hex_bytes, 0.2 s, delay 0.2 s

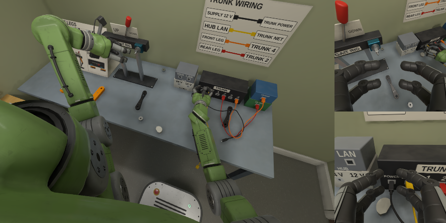R 204 642 554, 25 33 91, 96 0 -27, 22, tips 18 -19 146, 18 19 146, -18 19 147, -18 -19 147. L -185 384 544, 53 64 56, 73 0 -68, 32, tips 18 24 130, 18 -24 131, -18 -24 131, -18 23 131. Base. Camera 1489, 0 84 54, 100 0 0

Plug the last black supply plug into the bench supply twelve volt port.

8297EC74F99B7FD773D25800800800800800800800800800800800800800800800800800800BF7800800800800800800800800800800800800800800800
